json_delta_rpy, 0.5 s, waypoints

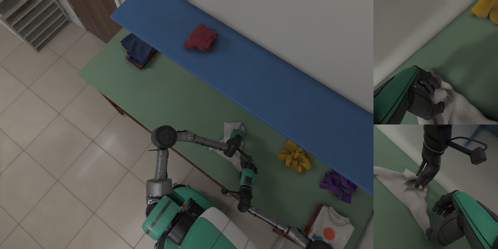R 470 3 26, 40 14 -91, 86 28 42, 39, tips 15 20 124, 21 74 125, 4 74 125, -13 74 121, -28 77 109. L 578 115 19, 0 0 -100, -100 -1 0, 30, tips 15 -25 124, 21 -70 126, 4 -70 125, -13 -70 122, -28 -72 110. Base. Camera 218 193 1219, 21 17 -96, 60 -80 0

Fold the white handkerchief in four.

{"right": {"position": {"x": -0.1, "y": -1.6, "z": -5.6}, "rotation": {"roll": -0.3, "pitch": 0.2, "yaw": -0.1}, "grip": 0.54, "thumb": {"thumb_x": -3.0, "thumb_y": -13.0, "thumb_z": 1.0}, "middle": {"middle_x": 0.0, "middle_y": -0.1, "middle_z": 0.0}, "little": {"little_x": 0.1, "little_y": 0.1, "little_z": 0.0}}, "left": {"position": {"x": 0.3, "y": 0.2, "z": -5.8}, "rotation": {"roll": 0.0, "pitch": 0.1, "yaw": 0.0}, "thumb": {"thumb_x": 0.1, "thumb_y": 1.0, "thumb_z": 0.0}, "index": {"index_x": 0.0, "index_y": 1.4, "index_z": -1.0}, "middle": {"middle_x": 0.0, "middle_y": 0.4, "middle_z": 0.0}, "ring": {"ring_x": 0.0, "ring_y": 0.4, "ring_z": 0.0}}}
